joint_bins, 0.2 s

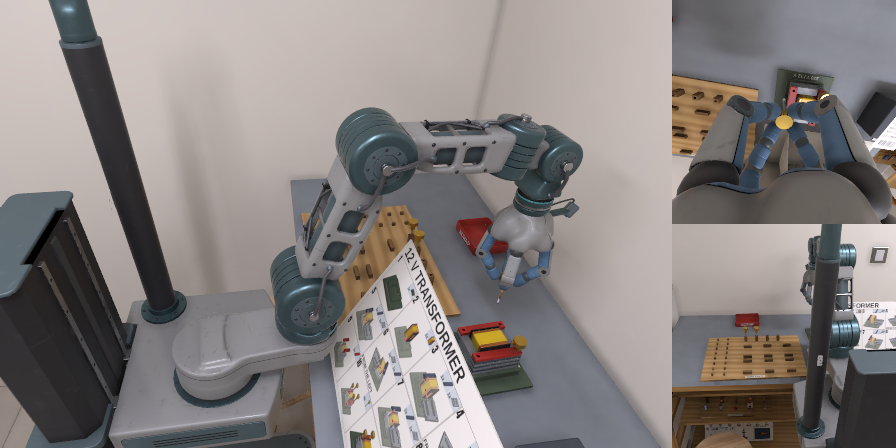R joints -6 1 15 89 0 77 129, 611 48 188, 0 0 -100, -56 -83 0, 20, tips 0 -19 157, 20 0 156, 0 20 157, -20 0 157. Torso joints 576. Base. Camera 186 -508 764, 13 79 -60, 99 -15 2

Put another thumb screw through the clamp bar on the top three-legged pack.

130 133 132 130 130 122 137 8 128 128 128 128 128 128 128 128 128 128 128 128 128 128 128 128
